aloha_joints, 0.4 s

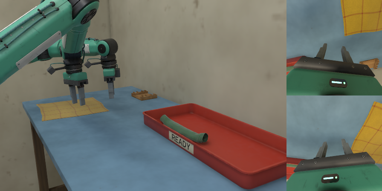R joints 125 0 -116 98 122 -66 68, 482 88 98, 4 -4 -100, -25 97 -5, 50. L joints 99 29 -93 88 94 -91 32, 647 128 97, 5 3 -100, 44 90 5, 50. Torso joints 478. Base. Camera 168 -1017 397, 47 85 -25, 87 -50 -3
[1.730, 0.507, -1.629, 1.533, 1.648, -1.597, 0.564, 0.45, 2.174, 0.008, -2.028, 1.717, 2.121, -1.149, 1.185, 0.45, 0.478, 0.000, 0.000, 0.000]

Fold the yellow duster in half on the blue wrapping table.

[1.728, 0.644, -1.633, 1.641, 1.673, -1.599, 0.787, 0.45, 2.202, -0.189, -1.981, 1.629, 2.230, -1.105, 1.505, 0.45, 0.477, 0.000, 0.000, 0.000]
